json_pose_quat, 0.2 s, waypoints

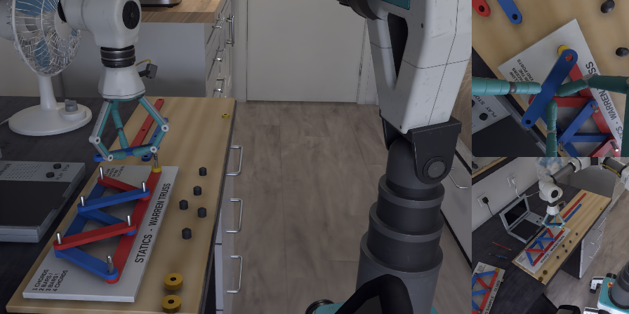R 537 -131 60, 0 0 -100, -27 96 0, 21, tips 0 -20 167, 12 9 166, -12 9 166. Base. Camera 495 778 513, -16 -88 -44, -98 19 0
{"arm": {"position": [0.537, -0.131, 0.060], "rotation": [0.002, -0.137, 0.991, 0.001], "gripper": 0.021, "thumb": [0.000, -0.020, 0.167], "index": [0.012, 0.009, 0.166], "middle": [-0.012, 0.009, 0.166]}, "base": [0.000, 0.000, 0.000]}

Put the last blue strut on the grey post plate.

{"arm": {"position": [0.536, -0.131, 0.049], "gripper": 0.006, "thumb": [0.000, -0.015, 0.165], "index": [0.011, 0.005, 0.165], "middle": [-0.011, 0.005, 0.165]}}
